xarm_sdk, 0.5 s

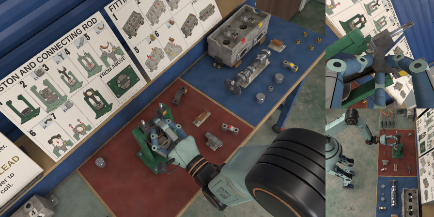R 624 0 209, 99 -6 13, -12 -86 50, 22, tips 0 -20 145, 15 9 145, -16 10 146. Base. Camera 269 166 863, 49 -27 -83, -69 -71 -17
arm.set_servo_cartesian([624.4, 0.4, 209.1, 75.6, -59.1, 98.8])
arm.set_gripper_position(131)
arm.move_thumb(0.0, -20.3, 145.2)
arm.move_index(15.3, 9.0, 145.3)
arm.move_middle(-16.3, 9.6, 146.0)
base.move(0.0, 0.0, 0.0)

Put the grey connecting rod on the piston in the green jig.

arm.set_servo_cartesian([628.5, 0.0, 201.8, 80.1, -60.0, 94.9])
arm.set_gripper_position(42)
arm.move_thumb(0.0, 3.3, 131.7)
arm.move_index(-12.1, -7.0, 126.2)
arm.move_middle(17.4, -7.1, 121.0)
